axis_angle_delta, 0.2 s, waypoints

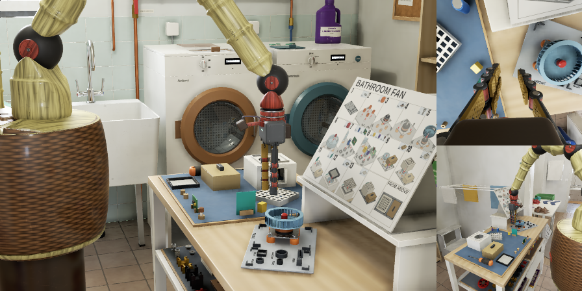R 465 -461 114, 0 -1 -100, -50 -87 1, 31. Base. Camera -640 -1631 616, 60 76 -24, 78 -62 0

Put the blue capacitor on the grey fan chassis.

position: 4.4 2.5 -0.7; rotation: 0.98 -0.18 0.02 0.5
